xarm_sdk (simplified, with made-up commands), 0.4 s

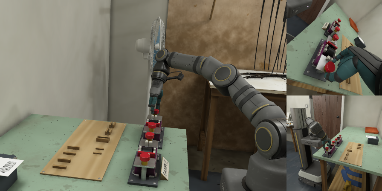R 409 -339 86, 0 0 -100, 33 95 0, 23, tips 12 15 104, 12 63 105, 5 36 62. Base. Camera 386 771 485, 6 -95 -30, -99 -8 6
arm.set_servo_cartesian([409.0, -339.3, 85.7, 180.0, -0.1, 161.0])
arm.set_gripper_position(239)
arm.move_thumb(12.3, 14.5, 104.2)
arm.move_index(12.4, 63.1, 104.8)
arm.move_middle(5.4, 36.4, 62.1)
base.move(0.0, 0.0, 0.0)

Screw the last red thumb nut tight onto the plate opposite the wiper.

arm.set_servo_cartesian([409.1, -339.4, 85.1, 179.9, -0.1, 153.6])
arm.set_gripper_position(78)
arm.move_thumb(12.4, 22.6, 104.2)
arm.move_index(12.4, 55.4, 104.9)
arm.move_middle(5.4, 36.2, 61.8)
base.move(0.0, -0.1, 0.0)
